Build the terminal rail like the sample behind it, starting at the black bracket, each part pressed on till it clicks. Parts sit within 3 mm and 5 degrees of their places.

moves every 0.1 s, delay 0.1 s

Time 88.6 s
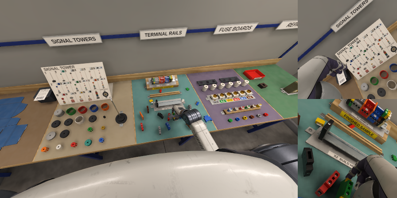C554 R548666332493600499491500600029t515516624i515577625m506544571r490540563l479539557e584628232 L364544295500600500514500401096t515512623i521394624m504394625r487393622l472396602e361553213 E491554

R500495500m500500497r500500497
R500487500m500500497r500500497l500501498
R497474505500499500500i501489499m500500497r500500497l500500498
R491460512
R481456523500498500500m500500497r500501498l500501498
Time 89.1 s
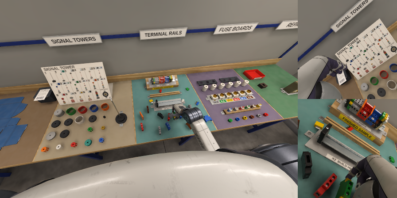C554 R547658333493600499491500600029t515516624i515577625m506544567r490540559l479539553e584629238 L364544295500600500514500401096t515512623i521394624m504394625r487393622l472396602e361553214 E491554

R469463536500498500500
R461475545500497500500i501488498m500500497
R457489549500497500500m500501498r499501499l500501499
R461508540500497500500e479497544
R471528523e494497521
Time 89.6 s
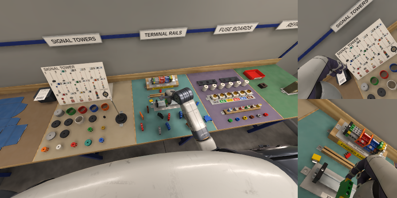C554 R527645356493600498485501599029t515517624i515576625m506545563r490541557l478541551e572630266 L364544295500600500514500401096t515512623i521394624m504394625r487393622l472396602e361553213 E491554

R483536509r500502499e499499502
R492529502
R497519499
R499509499
hold
